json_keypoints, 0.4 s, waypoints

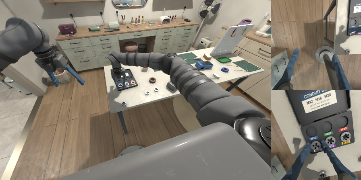R 623 -47 31, 0 0 -100, -8 -100 0, 37. L 536 234 228, 0 0 -100, -21 -98 0, 124. Camera 93 -22 601, 60 -18 -78, -28 -96 0
{"right": {"points": [622.2, -46.3, 151.3, 624.9, -18.2, 31.3, 620.3, -74.8, 31.4]}, "left": {"points": [535.8, 234.5, 347.7, 520.9, 164.1, 227.8, 551.0, 304.9, 227.7]}}

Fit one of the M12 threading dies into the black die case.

{"right": {"points": [622.2, -46.0, 152.3, 625.6, -10.7, 32.2, 619.7, -82.3, 32.5]}, "left": {"points": [536.0, 234.5, 347.7, 521.0, 164.0, 227.7, 551.1, 304.8, 227.7]}}
